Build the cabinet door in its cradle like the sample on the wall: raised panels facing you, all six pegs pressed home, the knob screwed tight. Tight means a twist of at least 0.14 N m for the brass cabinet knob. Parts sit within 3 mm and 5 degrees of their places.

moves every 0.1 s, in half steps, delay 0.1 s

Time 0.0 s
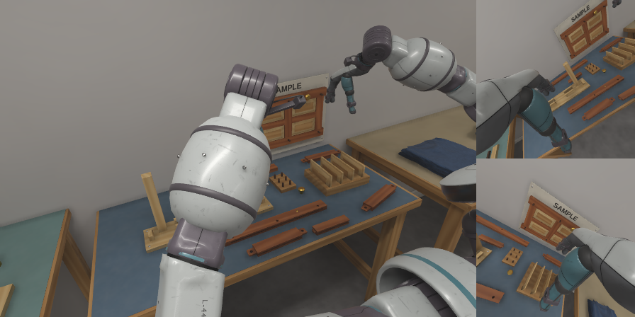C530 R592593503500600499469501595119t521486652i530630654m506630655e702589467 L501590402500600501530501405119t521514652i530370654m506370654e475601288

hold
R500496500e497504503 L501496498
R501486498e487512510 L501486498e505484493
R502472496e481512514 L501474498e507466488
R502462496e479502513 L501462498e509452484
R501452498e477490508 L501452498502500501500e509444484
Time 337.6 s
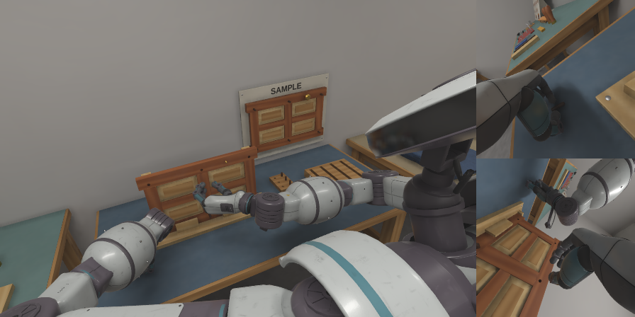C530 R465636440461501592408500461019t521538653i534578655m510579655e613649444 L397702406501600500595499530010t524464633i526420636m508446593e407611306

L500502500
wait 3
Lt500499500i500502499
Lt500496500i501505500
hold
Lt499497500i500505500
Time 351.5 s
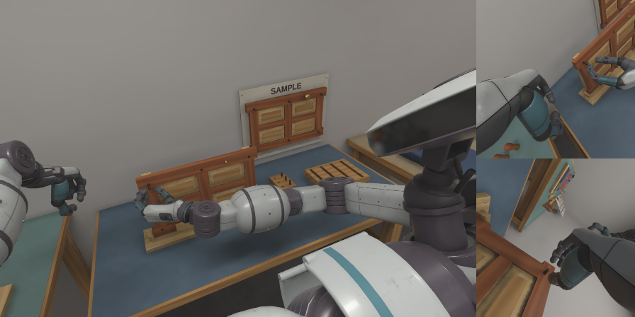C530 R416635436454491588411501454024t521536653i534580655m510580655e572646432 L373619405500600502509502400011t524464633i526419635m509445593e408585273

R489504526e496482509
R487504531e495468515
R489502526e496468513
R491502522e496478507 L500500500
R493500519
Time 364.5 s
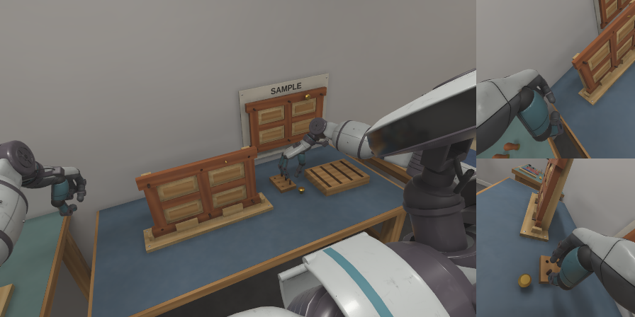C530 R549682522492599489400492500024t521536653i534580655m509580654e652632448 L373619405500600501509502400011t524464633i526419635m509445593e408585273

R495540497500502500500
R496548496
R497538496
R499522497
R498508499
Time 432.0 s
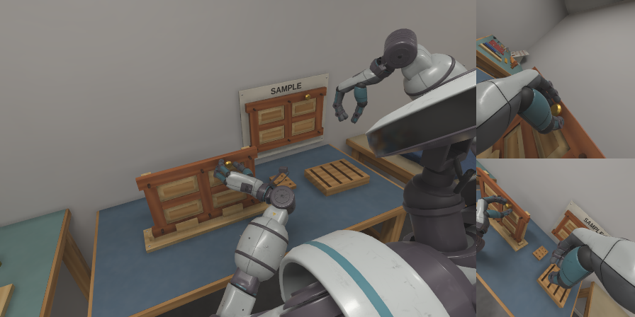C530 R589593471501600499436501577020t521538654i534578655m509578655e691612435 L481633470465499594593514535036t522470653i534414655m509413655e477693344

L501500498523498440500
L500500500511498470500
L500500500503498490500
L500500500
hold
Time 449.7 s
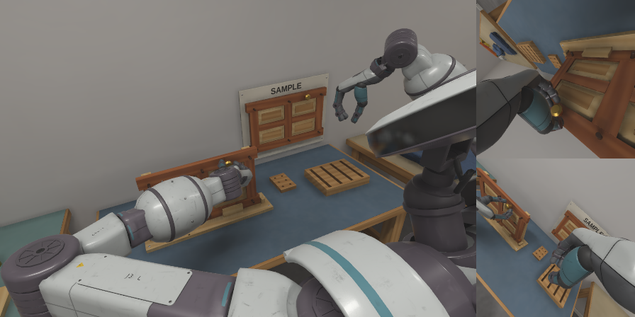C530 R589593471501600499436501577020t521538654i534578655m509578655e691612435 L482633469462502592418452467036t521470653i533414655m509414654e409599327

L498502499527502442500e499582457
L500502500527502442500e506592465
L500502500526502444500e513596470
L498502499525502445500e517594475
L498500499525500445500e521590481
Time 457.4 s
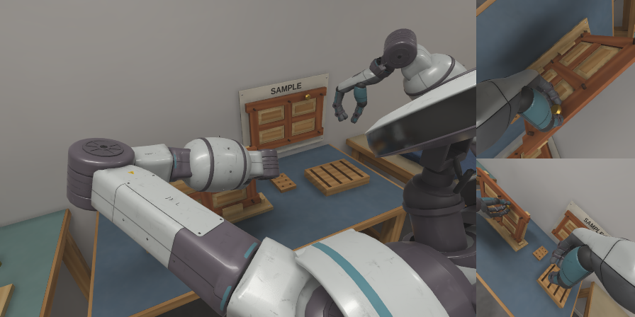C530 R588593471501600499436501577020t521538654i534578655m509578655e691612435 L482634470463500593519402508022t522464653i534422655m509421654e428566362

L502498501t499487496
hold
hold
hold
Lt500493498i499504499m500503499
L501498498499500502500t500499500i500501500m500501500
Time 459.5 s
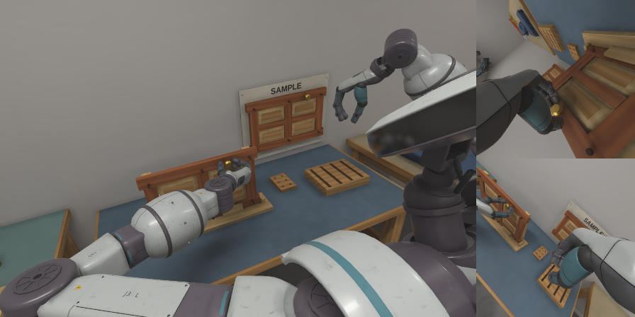C530 R589593471501600499436501577020t521538654i534578655m509578655e691612435 L482633470462501593408484463036t521470653i534414654m509414654e409607322

L500504500526502444500e515598474
L501502498526502444500e519590480
L501502498526502444500e523592485
L502500501528500440500
L502504501530500432500e542612496
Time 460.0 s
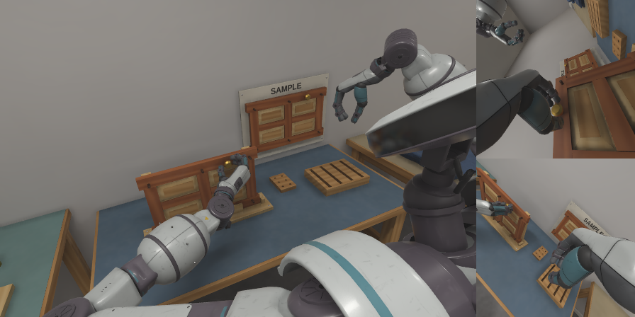C530 R589593471501600499436501577020t521538654i534578655m509578655e691612435 L481633470463502593414538466036t521470653i534414654m509414654e412629316

L503504499532500427500
L503502499537500418500e559612516
L504504500541500404500
L504502502546498395500e591624541
L504502502545498393500
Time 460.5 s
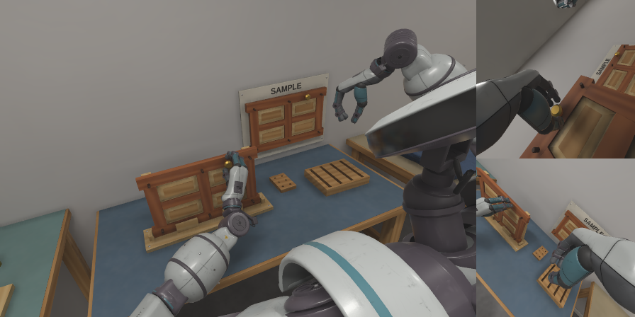C530 R588593471501600499436501577020t521538654i534578655m509578655e691612436 L481633470465502593466593485036t521470653i534414654m509414654e425657318

L504502502545496393500e616614554
L503504499545496393500
L503500499545496393500e636600559
L504502500543496392500
L504502500543496392500e648574561
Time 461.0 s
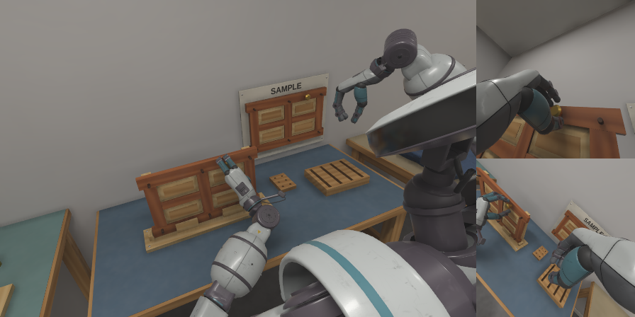C530 R589593471501600499436501577020t521538654i534578655m509578655e691612435 L481633470465500594557580521036t521470653i534414654m509414654e454684331

L504502500542496394500
L503500499538498407500e617534556
L503502499529498425500e585518545
L500498500517498453500
L502502501506498479500
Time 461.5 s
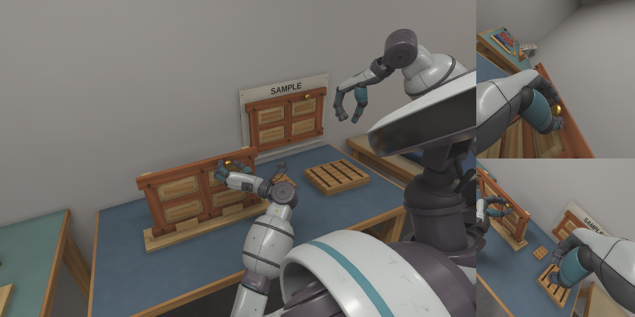C530 R589593471501600499436501577020t521538654i534578655m509578655e691612435 L481632470464499593593506536036t521470653i534414654m509414654e484697344

L502502501
hold
hold
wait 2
L498502499
hold
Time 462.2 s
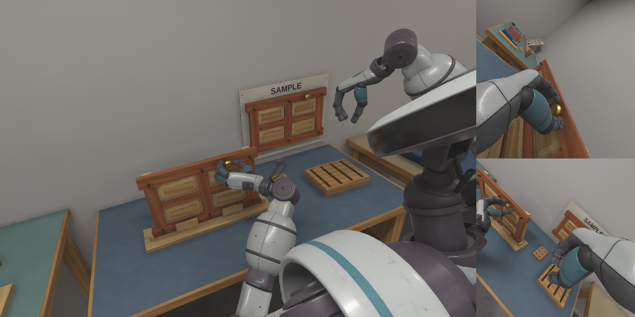C530 R589593471501600499436501577020t521538654i534578655m509578655e691612435 L481632470463500593593501537036t521470653i534414654m509414654e488697346

hold
hold
Lt500499500i500501500m500502500
Lt500496500i500504500m500505500
Li500504500
Lt500497500i500504500m500505500
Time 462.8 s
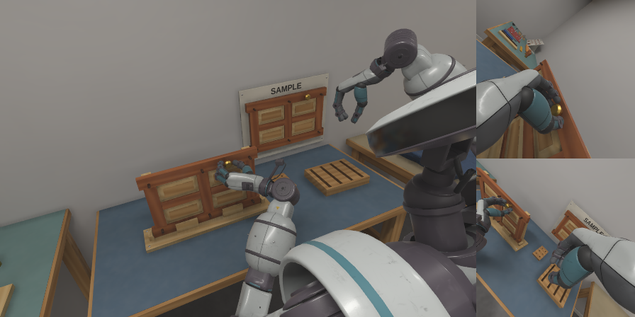C530 R589593471501600499436501577020t521538654i534578655m509578655e691612435 L481633470463500593593501537031t521468653i534416654m509417654e488697346

Lt500497500i500504500m500505500
Lt500497500i500504500m499500500
Lt500502500i500504500m500499500
Lt500499500i500500499m500502500
Lt501494499i500502499m500505499
Lt501489498i499504499m500506498
L500500500498500504500
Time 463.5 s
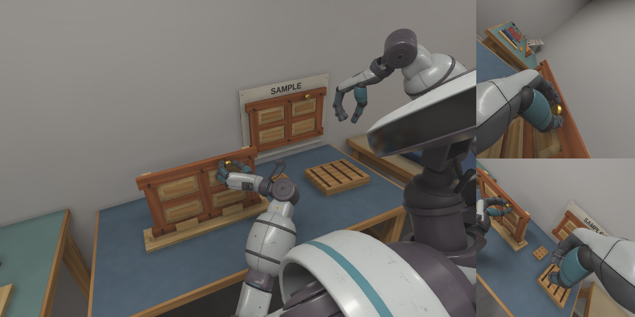C530 R588593471501600499436501577020t521538654i534578655m509578655e691612435 L481633470463500593593501537025t521466653i534420654m509420655e488697346

L499500502491500522500i499505499m500506498
L498500504482500545500e435482483
L498500504472500573500t500491498
L497500501464500594500t500490498e372454456
L497500501460500603500t500488497i499506499m499506498
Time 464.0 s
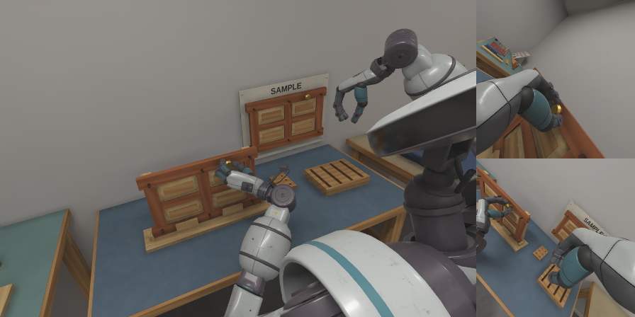C530 R589593471501600499436501577020t521538654i534578655m509578655e691612435 L481633471463500593588533535023t522465653i533421654m509421655e477694342

L496500503460502603500t501487496i499506498m499507497e359426447
L497500501460502603500
L497500501457502604500e369402445
L497498501457502604500t500487497m500506498
L496498500457502604500e387384448
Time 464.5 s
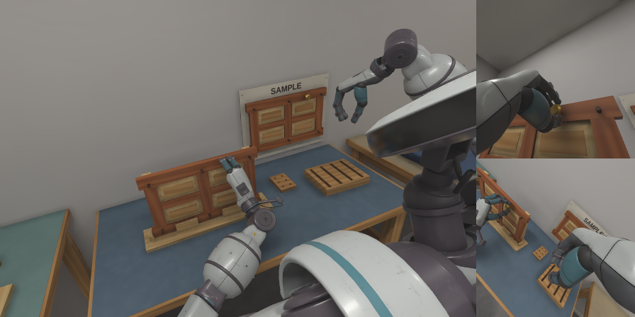C530 R589593471501600499436501577020t521538654i534578655m509578655e691612435 L482633471462501593523597509022t522465653i533422654m508421654e444676329

L496498500459502605500
L497498501458502602500e411378458
L497496501460502598500
L497496501460502594500e434378476
L497496501465504583500
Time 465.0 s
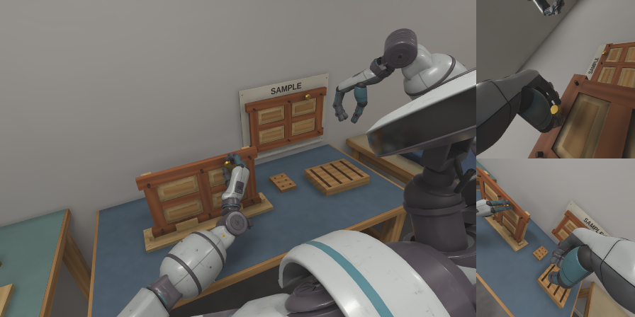C530 R588593471501600499436501577020t521538654i534578655m509578655e691612435 L481634470462500592439575474023t522465653i533422654m508422654e420648318

L497496501470502570500
L499496502471502562500e470408505
L499494502473502558500t498487497e478410513
L499494502474502556500e480408517
L501496503476500557500e485404526
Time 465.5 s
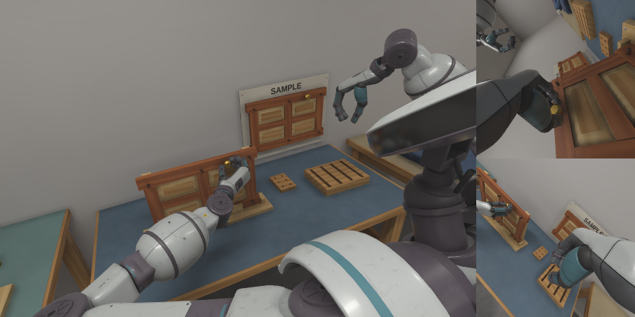C530 R589593471501600499436501577020t521538654i534578655m509578655e691612435 L481634470463500593408516463022t522464653i533421654m508421654e411624317

L501496503476500557500e491404531
L501496503475500555500e494410530
L501496503475500550500e499422533
L501498503483500534500
hold
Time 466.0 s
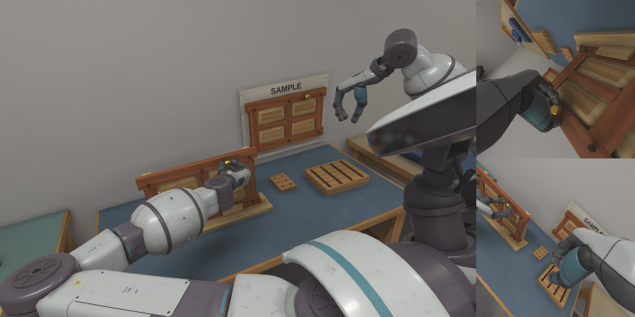C530 R589593471501600499436501577020t521538654i534578655m509578655e691612435 L481633470464500593413464466022t522464653i533421654m508421654e409603324

hold
hold
Lt497488497
Lt498480494i499510497m500510496
Lt499475491i499512496m500512495
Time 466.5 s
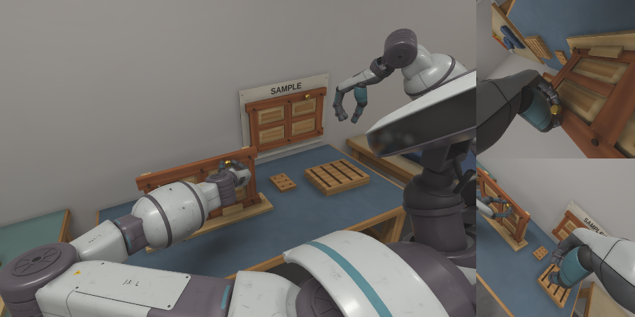C530 R589593471501600499436501577020t521538654i534578655m509578655e691612436 L481633470464500593415458467022t522464653i533421654m508421654e409600326

Lt499474491i498513496
Lm500513495
hold
L502498501499500502500
L500498500496500507500
L500498500494500517500
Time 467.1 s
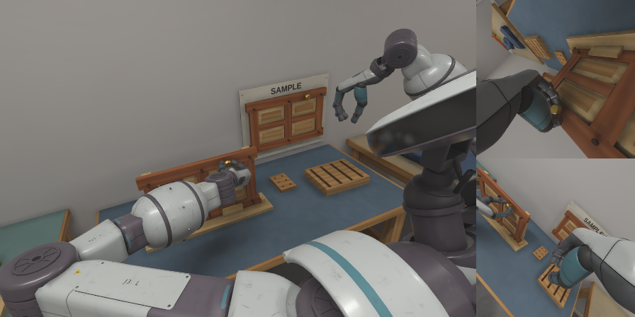C530 R588593471501600499436501577020t521538654i534578655m509578655e691612436 L481633470464501593416457467021t522463653i534422654m509421654e409599326

L502498501488500528500
L502498501487500536500
L502498501485498539500
L501498503482498540500
L502498501482498540500
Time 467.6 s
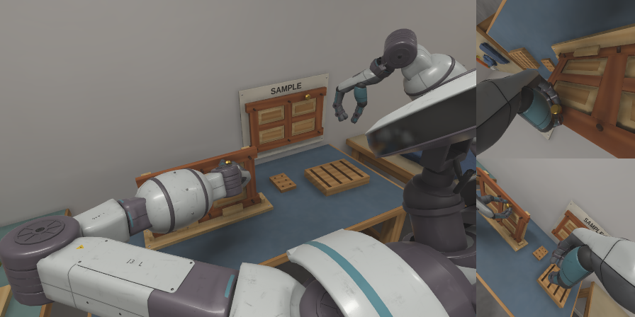C530 R588593471501600499436501577020t521538654i534578655m509578655e691612436 L481633470464500593431433473021t523463653i534421654m509421654e410589331

L500498500482498540500e522436545
L500500500484498541500t496475491
L502498501484498541500
L502500501486498533500e528450543
L499498502488498523500t492475492m499511496
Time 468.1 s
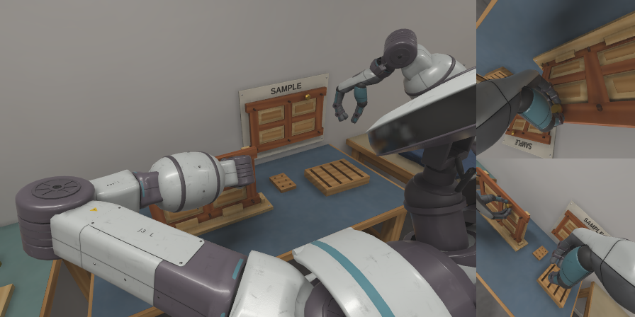C530 R589593471501600499436501577020t521538654i534578655m509578655e691611435 L482633470464500593458410484021t527463652i533420654m509423654e416574342

L500500500493498514500
hold
L500500500t489476491i499515495
hold
hold
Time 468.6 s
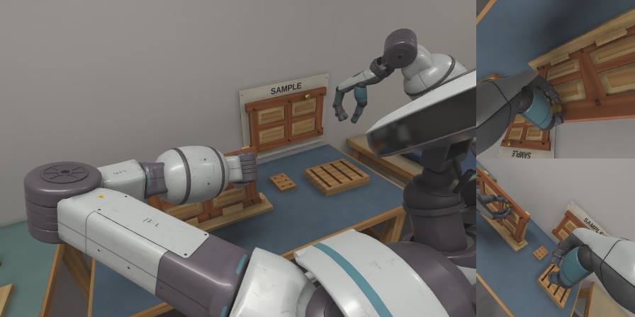C530 R588593471501600499436501577020t521538654i534578655m509578655e691612436 L482633470463501593465407487020t527462653i534420654m508424654e418569346

L500500500496500509500t488476491i498515496m501510496
L498502499494500517500
L500502500490500524500t487476491i497514496
L500500500487500530500
L502500501488498528500t486476491
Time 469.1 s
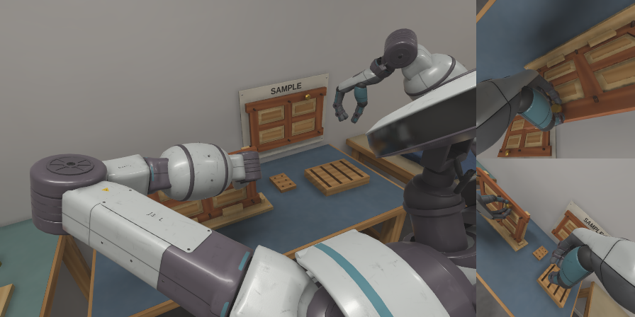C530 R589593471501600499436501577020t521538654i534578655m509578655e691612436 L482633470464501593476403491020t527462653i535421655m508423654e420567348

L500500500491498522500
hold
L497500501t497477492i497515495m500508497
Lt505481494i497516495m500507497
L500498500501500503500t509486497i497514496m500505498
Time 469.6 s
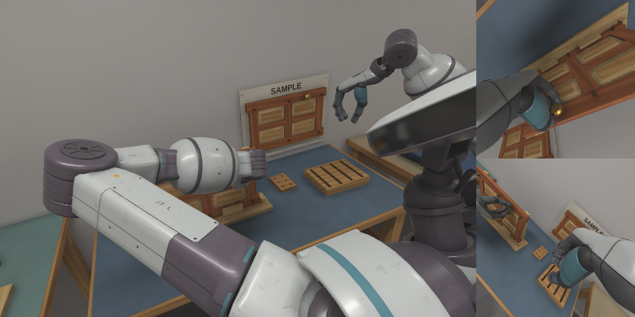C530 R589593471501600499436501577020t521538654i534578655m509578655e691612436 L482634470463501593487401496013t508457650i535421654m509426653e424562353

L500498500t510483495i497515495m500506497
Lt510485496m500505497
L497498501t510490498i497512496m500502499
L497498505t511490498
L495498511500500500500t512488498i497513496m500503499
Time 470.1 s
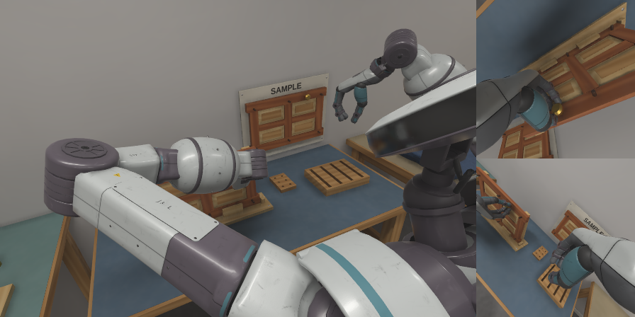C530 R589593471501600499436501577020t521538654i534578655m509578655e691612436 L482634470463501593489401496014t510458650i535421654m509426653e424562354

Lt513485496i497514495m500504498
Lt513481495i497516495m500505498
Lt514480494
L495500506t515480494i497517494
Lt512485496i497513496m500504498
Lt504495499i499504499m500501499
Lt500501500i499500500m500499500
Lt500501500i500499500
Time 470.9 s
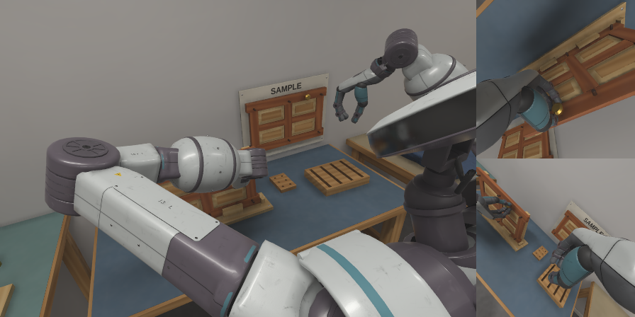C530 R589593471501600499436501577020t521538654i534578655m509578655e691612435 L482633471463501593489401497015t511459650i535420654m509427652e425562354

Lm500499500
Lt501501500i500499500m500499500
Lt501503500i500497500m500497500
Lt504509501i499493500m500490501
Lt508512502i499492500m500485501
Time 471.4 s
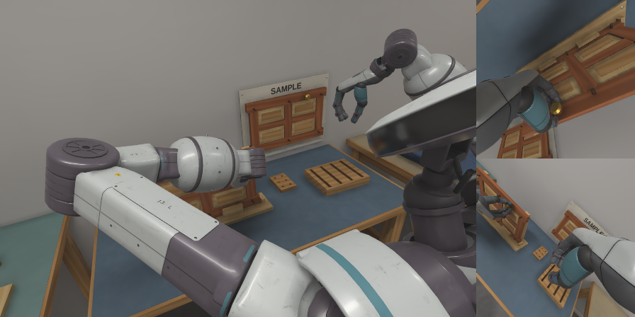C530 R589593471501600499436501577020t521538654i534578655m509578655e691612436 L481633472463501593489401496021t511462651i535417654m509423653e425562354

Lt508509502i499496500m500486501
Lm500495501
Lt503501501m500501501
L502500496
L510500476
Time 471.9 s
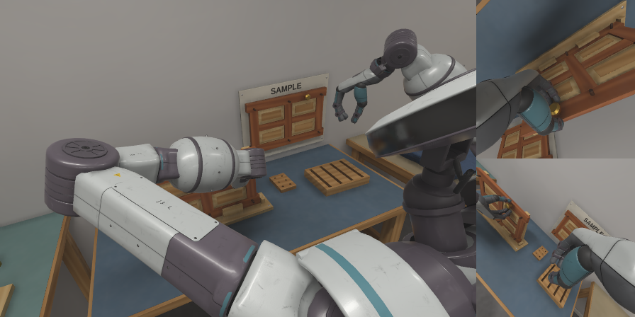C530 R589593471501600499436501577020t521538654i534578655m509578655e691612436 L481633472463501593488401496041t520473653i534411654m509411654e425562354

L518500455t501500500e492492485
L517498439502496496500e488494479
L507496437502492492500
L481496448503482481500
L453492461505472471500
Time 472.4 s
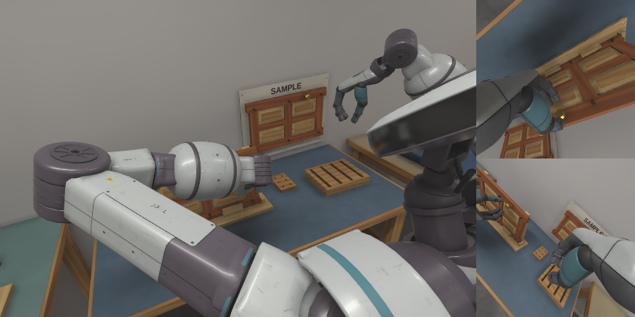C530 R589593471501600499436501577020t521538654i534578655m509578655e691612435 L483633459460502592485401495040t521472653i534412654m509411655e422562350

L432490466507462463500
L423486466507458459500e469520433
L420486464508458457500e469516424
L420484462508458457500
L420484464508458457500
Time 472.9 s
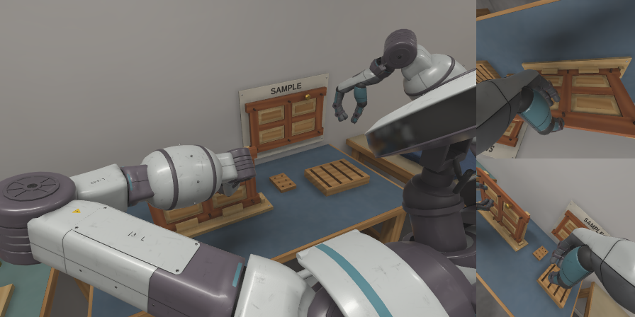C530 R589593471501600499436501577020t521538654i534578655m509578655e691612435 L464630449434515573456413479040t521472653i534412654m509411655e414567334

L418486463508456457500
L415486464508456457500e479518420
L415484464508458457500e487512424
L417482465508458457500
L415484464506458456500
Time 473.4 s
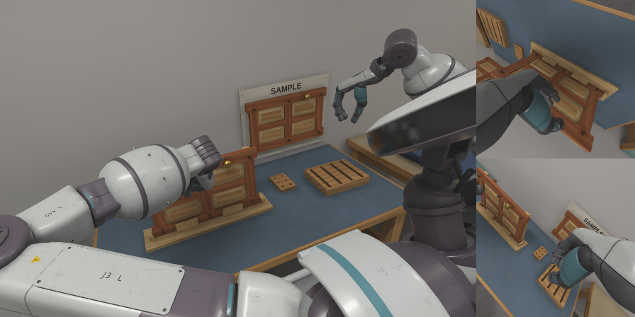C530 R588593471501600499436501577020t521538654i534578655m509578655e691612435 L442627438421540546439436453040t521472653i534412654m509411655e409572313

L412484465508456457500
L412484465508456457500
L415484464508458457500
L413484463508458457500e500516442
L413486463507458459500e501512445
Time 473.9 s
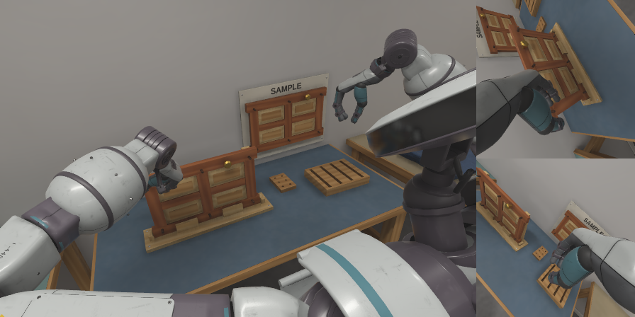C530 R588593471501600499436501577020t521538654i534578655m509578655e691612435 L420624428430569520443464426040t521472653i534412654m509411655e407578295

L411486464507456459500e502514452
L411488462508456457500e503516454
L411488462508458457500
L410486461508458457500
L410488461508458457500
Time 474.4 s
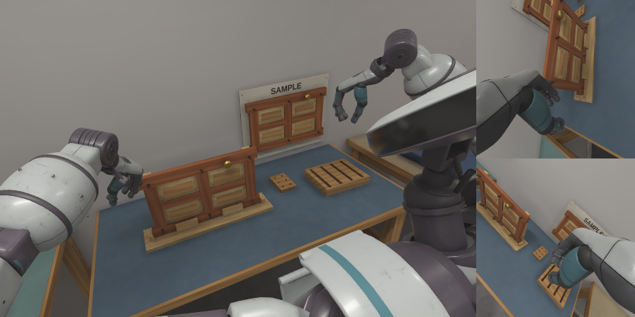C530 R589593471501600499436501577020t521538654i534578655m509578655e691612435 L398621418457590504466488407040t521472653i534412654m509411655e407582282

L411490462507458459500
L413490463506458461500
L425490467506464465500
L438492471505470471500
L454496479504478479500
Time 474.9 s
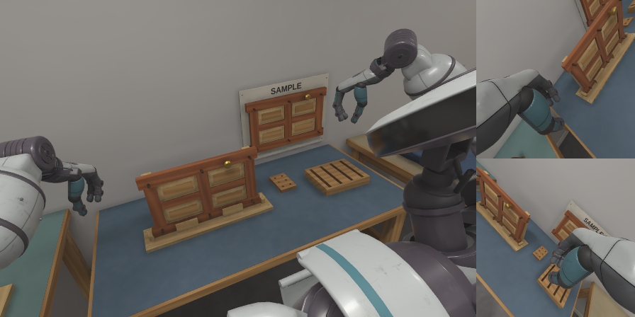C530 R588593471501600499436501577020t521538654i534578655m509578655e691612435 L378619408491600500499500400040t521472653i534412654m509411655e408586275

L469496487503484486500
L485498495
L495500497
hold
hold
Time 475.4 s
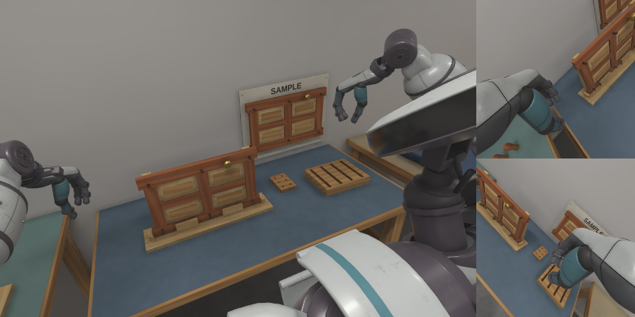C530 R589593471501600499436501577020t521538654i534578655m509578655e691612435 L373618405500600501509501400040t521472653i534412654m509411655e408587274

hold
hold
hold
hold
hold
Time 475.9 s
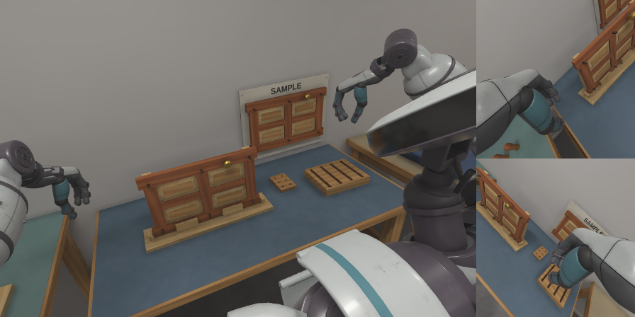C530 R589593471501600499436501577020t521538654i534578655m509578655e691612435 L373618405500600501509501400040t521472653i534412654m509411655e408587274

done
